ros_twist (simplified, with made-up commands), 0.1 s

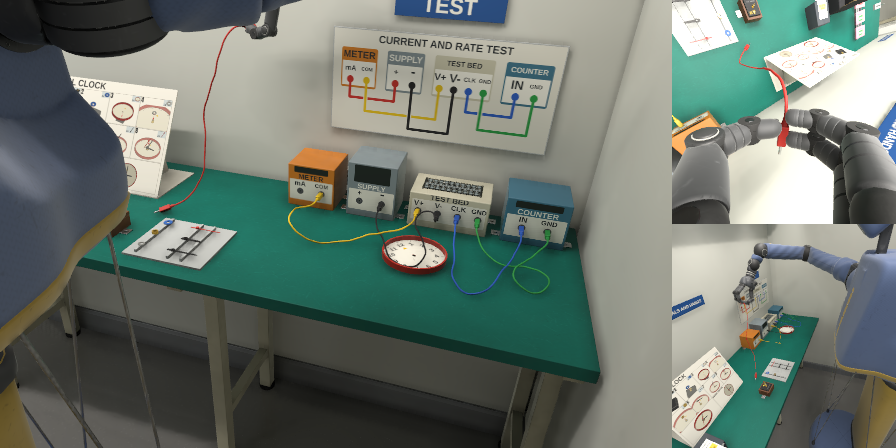R 776 -146 458, 21 55 -81, 45 68 58, 4, tips 0 -14 158, 15 11 159, -15 13 160. Base. Camera -487 -603 660, 87 15 -47, 19 -98 4

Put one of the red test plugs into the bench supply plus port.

twist: {linear: {x: -0.008, y: -0.121, z: -0.022}, angular: {x: -0.15, y: -0.11, z: 0.08}}
gripper: {position: 0.000}
thumb: {thumb_x: 0.000, thumb_y: 0.000, thumb_z: 0.000}
index: {index_x: 0.000, index_y: 0.000, index_z: 0.000}
middle: {middle_x: 0.000, middle_y: 0.000, middle_z: 0.000}
cmd_vel: {linear: {x: 0.000, y: 0.000}, angular: {z: 0.00}}
